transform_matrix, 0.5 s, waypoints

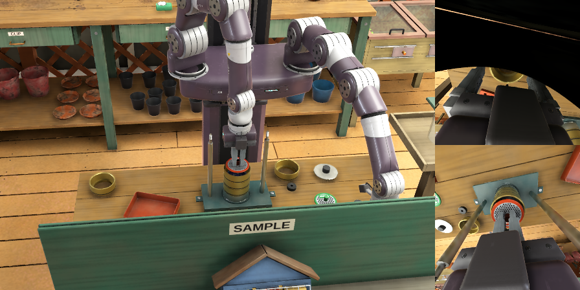R 305 -54 156, 0 0 -100, 0 -100 0, 12. L 579 300 54, 1 0 -100, 1 -100 0, 94. Base. Camera 1502 -272 1168, -78 10 -62, 11 99 2
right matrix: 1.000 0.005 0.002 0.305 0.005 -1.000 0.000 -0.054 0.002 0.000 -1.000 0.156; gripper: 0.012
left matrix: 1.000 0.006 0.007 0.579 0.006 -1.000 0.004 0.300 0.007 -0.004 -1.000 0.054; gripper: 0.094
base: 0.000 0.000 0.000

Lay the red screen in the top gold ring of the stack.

right matrix: 1.000 0.005 0.003 0.304 0.005 -1.000 0.005 -0.053 0.003 -0.005 -1.000 0.123; gripper: 0.006
left matrix: 1.000 0.006 0.004 0.580 0.006 -1.000 0.003 0.300 0.004 -0.003 -1.000 0.027
